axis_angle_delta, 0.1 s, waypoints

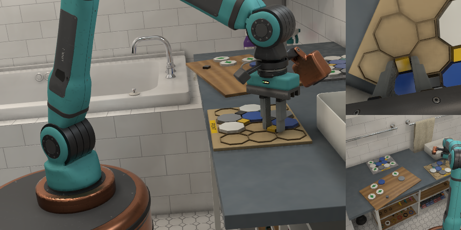R 499 -568 24, 0 0 -100, -45 89 0, 27. Camera 16 -1504 415, 24 92 -32, 95 -29 -9

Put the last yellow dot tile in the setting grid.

position: 0.0 0.0 0.0; rotation: 0.94 0.34 0.07 0.1; gripper: 3.4
